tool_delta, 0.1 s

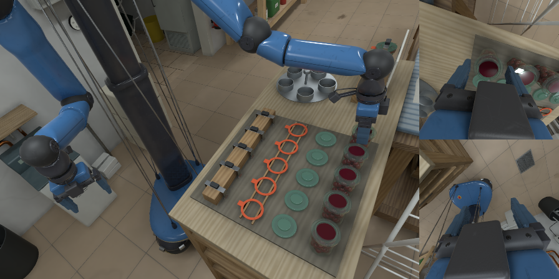R -470 584 364, 0 100 0, -86 0 -52, 94. L 366 613 526, 12 99 -6, -48 0 -88, 80. Base. Camera 719, -14 73 67, 98 19 0

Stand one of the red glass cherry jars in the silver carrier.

R500500500 L499500508500501500460 B500500500
